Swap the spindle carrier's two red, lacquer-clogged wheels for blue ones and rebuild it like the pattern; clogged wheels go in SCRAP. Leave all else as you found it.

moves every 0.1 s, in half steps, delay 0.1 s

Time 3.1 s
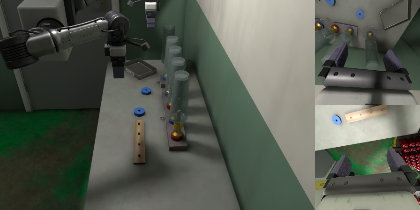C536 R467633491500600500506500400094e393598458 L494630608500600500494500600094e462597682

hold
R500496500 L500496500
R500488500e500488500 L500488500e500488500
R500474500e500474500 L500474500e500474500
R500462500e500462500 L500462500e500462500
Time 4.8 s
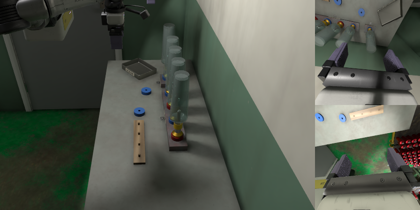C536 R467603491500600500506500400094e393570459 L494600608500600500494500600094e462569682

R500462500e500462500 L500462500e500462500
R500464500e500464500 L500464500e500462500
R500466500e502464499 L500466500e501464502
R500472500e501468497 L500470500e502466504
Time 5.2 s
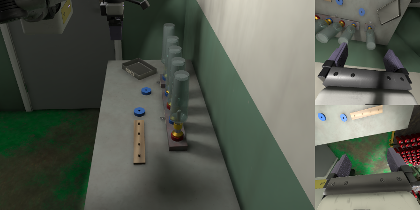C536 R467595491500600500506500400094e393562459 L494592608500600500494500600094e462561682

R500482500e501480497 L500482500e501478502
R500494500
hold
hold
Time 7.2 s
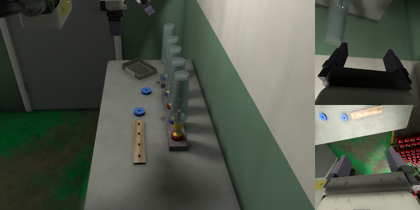C536 R467592491500600500506500400094e393557458 L493626647558579519479492597094e452569715

L488568579510492463500
L487566577510492463500
L484566579510492463500
L482564580510494463500
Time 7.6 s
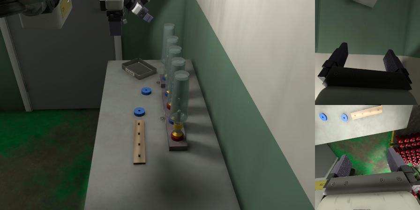C536 R467592491500600500506500400094e393557458 L490641664576560527471493595094e446581725

L482564580510494463500e451576545
L481562578510494463500e436594546
L478562578510492463500e425600545
L477560579510492463500e423588537
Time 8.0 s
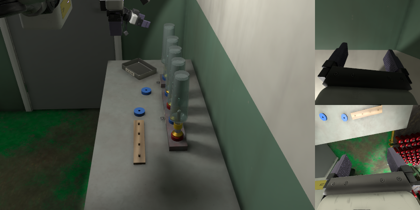C536 R467592491500600500506500400094e393557458 L486655681587535535465495593094e435597735

L476556577510494465500e433566527
L477552571510494467500e442556518
L480544559507496471500
L484536545506496478500
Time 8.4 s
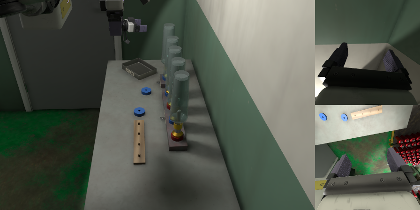C536 R467592491500600500506500400094e393557458 L480668698591508541459499591094e419615742

L491524530506498485500
L496514518502498492500e487516500
L498506508500498496500
L497502504
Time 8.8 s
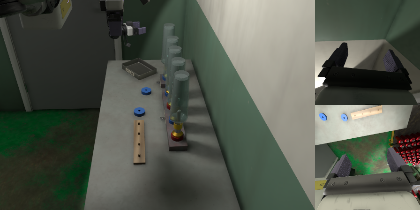C536 R467592491500600500506500400094e393557458 L479671703591500542458500591094e417618742

hold
hold
hold
hold
Le484512504
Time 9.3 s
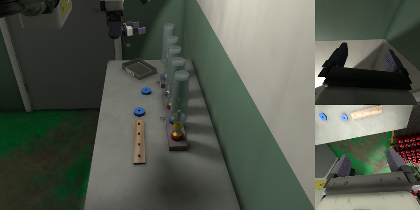C536 R467592491500600500506500400094e393557458 L479672703590500543457500590094e416618742

L502500499e467524506
Le458528507
Le460526506
Le461526503
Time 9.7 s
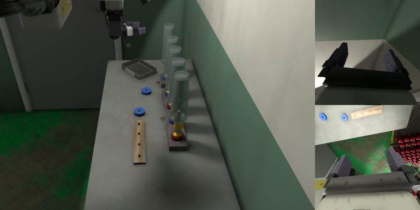C536 R467592491500600500506500400094e393557458 L479672703590500543457500590094e409624743

Le462526502
Le462526500
Le462528498
Le462526498
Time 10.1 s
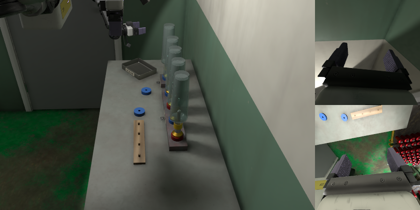C536 R467592491500600500506500400094e393557458 L479671703590500543457500590094e402628743

Le463528495
Le462528493
Le463528490
Le466526491
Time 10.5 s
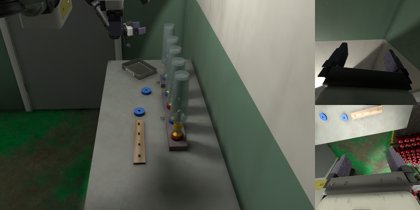C536 R467592491500600500506500400094e393557458 L479671703590500543457500590094e394634742

hold
hold
hold
hold
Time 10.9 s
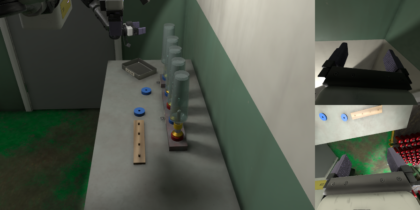C536 R467592491500600500506500400094e393557458 L479671703590500543457500590094e390637741

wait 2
B500495499
B500488497
B500479495
B500471493
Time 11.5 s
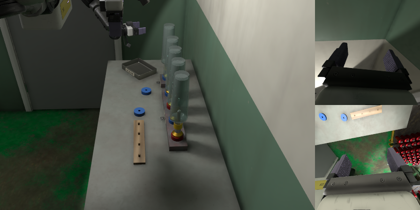C536 R467593490500600500506500400094e393557456 L479671701591500542458500591094e391637739

B500464492
B501457490
B501450488
L501500497 B501444487
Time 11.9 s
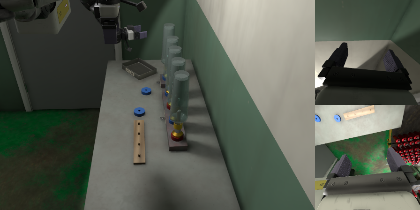C536 R465593472500600500503500400094e391557441 L482671684592500540460500592094e395637724

B502440486
B503435485
B504432484
B505430484
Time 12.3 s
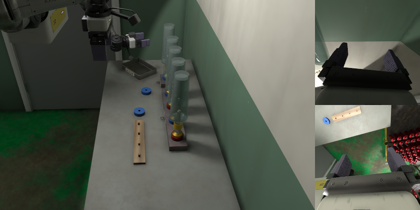C536 R462592443500600500499500400094e386557414 L488671653593500536464500593094e402637697

B506429484
B507429483
B507430483
B508431484
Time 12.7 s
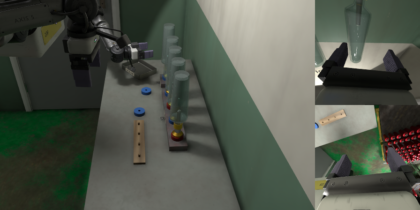C536 R458592408500600500494500400094e381557383 L494671616595500532468500595094e411637665

B509433485
B509437485
B509442486
B509447487
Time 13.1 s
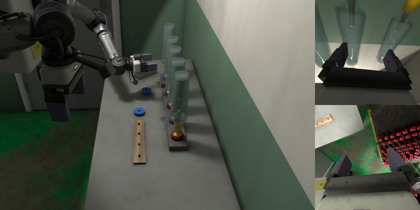C536 R453592371500600500489500401094e374557348 L501672578596500527473500596094e421637627

B508453489
B508460490
B507467492
B505474494
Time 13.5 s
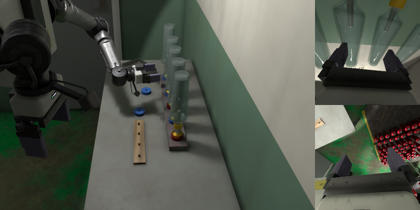C536 R450592351500600500486500401094e372557333 L504672556597500524476500597094e425637611

B503482496
B502490498
hold
hold
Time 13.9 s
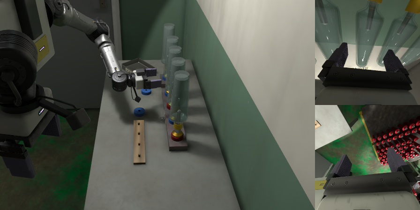C536 R449592341500600500485500401094e370557325 L505672546597500523477500597094e427637602

hold
hold
hold
hold
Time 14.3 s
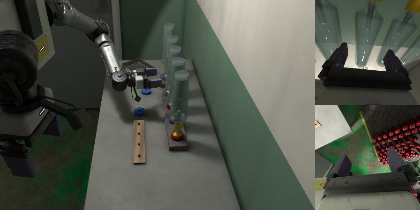C536 R449592342500600500485500401094e370557325 L505672546597500523477500597094e427637602

hold
E501500
E516502
E545505
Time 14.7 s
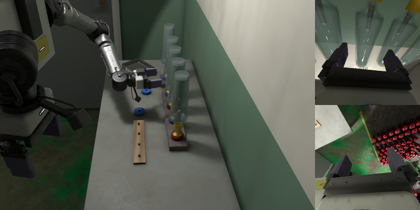C536 R449592342500600500485500401094e370557325 L505671546597500523477500597094e427637602

E579509
E607512
E619513
E613512
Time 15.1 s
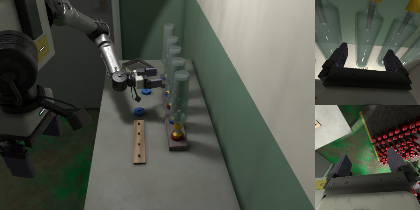C536 R449592342500600500485500401094e370557325 L505671546597500523477500597094e427637602

E588509
hold
hold
hold
